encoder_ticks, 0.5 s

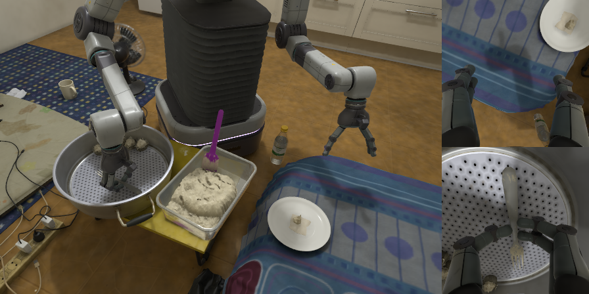R joints 4 31 -3 101 26 -72 61, 442 -469 282, 2 -3 -100, 62 -79 4, 6, tips 0 -13 129, 12 10 131, -12 10 130. L joints 24 3 -10 102 2 -74 75, 638 251 372, 37 -7 -93, -41 -91 -10, 126, tips 0 75 146, 12 -74 147, -12 -74 147. Torso joints 17. Camera 1085 -425 994, -67 31 -68, 38 92 5
2098,2406,2017,3202,2344,1223,2744,6,0,-13,129,12,10,131,-12,10,130,2320,2082,1932,3208,2068,1211,2905,126,0,75,146,12,-74,147,-12,-74,147,17

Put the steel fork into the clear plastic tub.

2048,2442,2074,3360,2379,1116,2740,0,0,-11,128,12,8,129,-12,8,129,2320,2082,1932,3208,2068,1211,2905,126,0,75,146,12,-74,147,-12,-74,147,17
